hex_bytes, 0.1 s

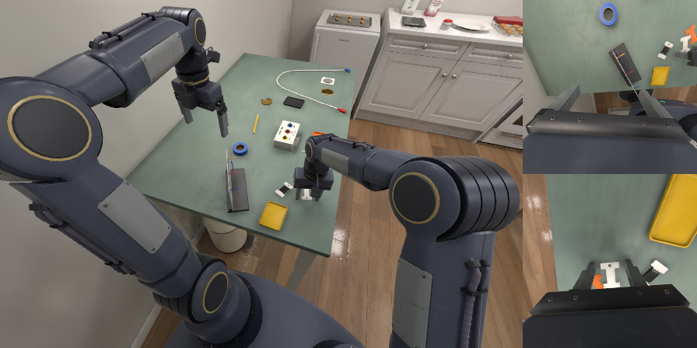R 155 606 395, 0 100 -1, -100 0 8, 54. L -149 366 467, 0 100 0, 88 0 -48, 110. Camera 620, 0 78 63, 100 0 0

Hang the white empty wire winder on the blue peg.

7FE80080D800800800973800800800800800800000
